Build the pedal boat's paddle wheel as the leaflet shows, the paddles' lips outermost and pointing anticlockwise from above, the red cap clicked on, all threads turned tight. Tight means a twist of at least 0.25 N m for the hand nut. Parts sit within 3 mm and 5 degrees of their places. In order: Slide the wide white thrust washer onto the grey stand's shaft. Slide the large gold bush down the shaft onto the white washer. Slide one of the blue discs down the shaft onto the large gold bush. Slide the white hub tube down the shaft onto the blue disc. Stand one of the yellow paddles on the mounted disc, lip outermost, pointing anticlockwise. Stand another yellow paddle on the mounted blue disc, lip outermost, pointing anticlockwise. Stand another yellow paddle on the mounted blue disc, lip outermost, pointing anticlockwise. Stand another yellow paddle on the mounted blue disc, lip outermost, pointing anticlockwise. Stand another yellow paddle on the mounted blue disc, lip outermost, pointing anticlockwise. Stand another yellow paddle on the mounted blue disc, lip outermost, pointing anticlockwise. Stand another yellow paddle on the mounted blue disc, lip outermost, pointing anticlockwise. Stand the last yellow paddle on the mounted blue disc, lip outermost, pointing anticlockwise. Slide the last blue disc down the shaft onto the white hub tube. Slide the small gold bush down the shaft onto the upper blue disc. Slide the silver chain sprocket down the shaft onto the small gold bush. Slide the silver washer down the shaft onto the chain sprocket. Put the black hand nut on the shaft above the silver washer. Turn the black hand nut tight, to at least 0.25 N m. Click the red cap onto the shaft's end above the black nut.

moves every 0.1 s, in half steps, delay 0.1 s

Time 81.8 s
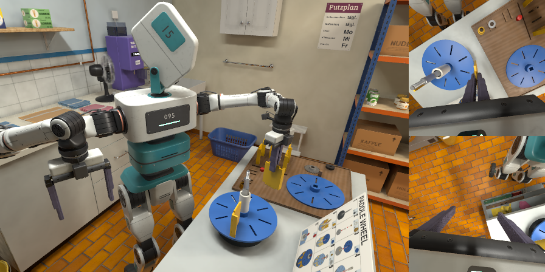C527 R418633386500600500580500560128e351592407 L574638450500600500572500569005e576585527

L467500387498462500500
L468508393498464498500
L475522417498474498500
L484534444498484498500
L494534471e489506479
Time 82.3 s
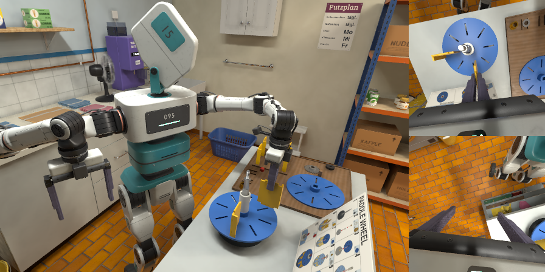C527 R418633386500600500580500560128e351592407 L565640424500600501548500588005e567584499

L499526490e499506496
L500518498e502506502
L502512500e502506502
L502504500
hold
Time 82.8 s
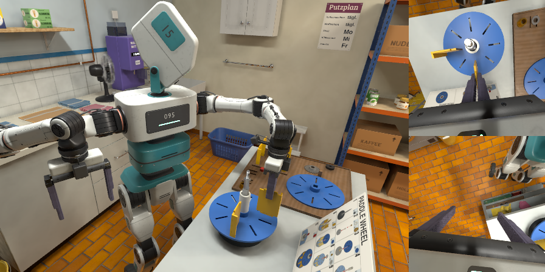C527 R418632386500600500580500560128e351591407 L565646421500600500547500589005e566586496

hold
hold
L498518500
L498536500
L500540500
L500534500500498500500
